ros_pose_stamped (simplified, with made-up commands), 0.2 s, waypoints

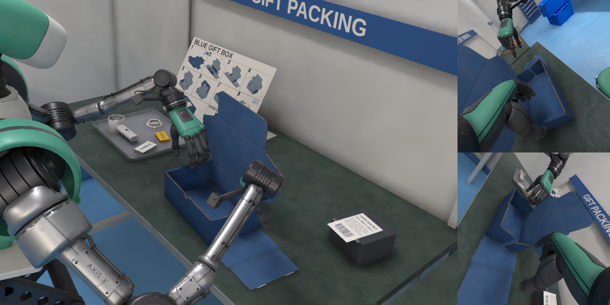R 537 -200 149, 37 4 -93, 25 96 14, 57, tips 15 -1 125, 15 98 125, 6 43 74, -10 40 67, -21 39 60. L 510 113 126, 4 -4 -100, -13 99 -5, 70, tips 15 -4 124, 21 -89 125, 4 -90 125, -12 -90 121, -27 -90 109. Base. Camera -33 -927 817, 48 73 -49, 85 -52 6
right_pose: {position: {x: 0.5373, y: -0.2000, z: 0.1490}, orientation: {x: 0.139, y: 0.972, z: 0.046, w: 0.182}}
right_gripper: {position: 0.0567}
right_thumb: {thumb_x: 0.0152, thumb_y: -0.0011, thumb_z: 0.1248}
right_index: {index_x: 0.0151, index_y: 0.0979, index_z: 0.1254}
right_middle: {middle_x: 0.0060, middle_y: 0.0434, middle_z: 0.0742}
right_ring: {ring_x: -0.0101, ring_y: 0.0404, ring_z: 0.0668}
right_little: {little_x: -0.0215, little_y: 0.0392, little_z: 0.0600}
left_pose: {position: {x: 0.5099, y: 0.1131, z: 0.1263}, orientation: {x: -0.066, y: 0.997, z: -0.023, w: 0.019}}
left_gripper: {position: 0.0704}
left_thumb: {thumb_x: 0.0151, thumb_y: -0.0040, thumb_z: 0.1244}
left_index: {index_x: 0.0210, index_y: -0.0894, index_z: 0.1253}
left_middle: {middle_x: 0.0042, middle_y: -0.0895, middle_z: 0.1251}
left_ring: {ring_x: -0.0121, ring_y: -0.0904, ring_z: 0.1212}
left_little: {little_x: -0.0274, little_y: -0.0902, little_z: 0.1088}
base: {forward: 0.0000, left: 0.0000, turn_left: 0.000}

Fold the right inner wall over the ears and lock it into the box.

right_pose: {position: {x: 0.5373, y: -0.2228, z: 0.1416}, orientation: {x: 0.139, y: 0.973, z: 0.046, w: 0.181}}
right_gripper: {position: 0.0434}
right_thumb: {thumb_x: 0.0152, thumb_y: 0.0079, thumb_z: 0.1168}
right_index: {index_x: 0.0151, index_y: 0.0859, index_z: 0.1184}
right_middle: {middle_x: 0.0059, middle_y: 0.0431, middle_z: 0.0741}
right_ring: {ring_x: -0.0101, ring_y: 0.0404, ring_z: 0.0666}
right_little: {little_x: -0.0208, little_y: 0.0394, little_z: 0.0596}
left_pose: {position: {x: 0.5098, y: 0.0845, z: 0.1260}, orientation: {x: -0.078, y: 0.996, z: -0.011, w: 0.049}}
left_gripper: {position: 0.0700}
left_thumb: {thumb_x: 0.0150, thumb_y: -0.0044, thumb_z: 0.1241}
left_middle: {middle_x: 0.0042, middle_y: -0.0895, middle_z: 0.1248}
left_little: {little_x: -0.0271, little_y: -0.0921, little_z: 0.1086}
